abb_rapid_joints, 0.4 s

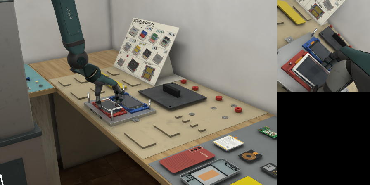R joints 91 43 128 -29 -1, 68 -464 39, -1 -1 -100, 0 -100 1, 59, tips 15 10 125, 21 83 126, 4 83 125. Torso joints 689. Base. Camera -1071 80 568, 80 -48 -36, -53 -85 -3
MoveAbsJ [90.8,43.2,128.3,-28.9,-0.7], vmax, fine, tool0;
g_MoveTo 58.5;
Set_thumb [14.7,9.6,124.6];
Set_index [21.0,83.2,125.6];
Set_middle [4.1,83.1,125.2];
Set_torso [688.7];
Set_base [0.0,0.0,0.0];

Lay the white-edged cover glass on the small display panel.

MoveAbsJ [90.8,44.1,128.1,-29.7,-0.7], vmax, fine, tool0;
g_MoveTo 44.1;
Set_thumb [15.3,13.7,124.6];
Set_index [20.9,80.4,125.6];
Set_middle [4.2,80.3,124.7];
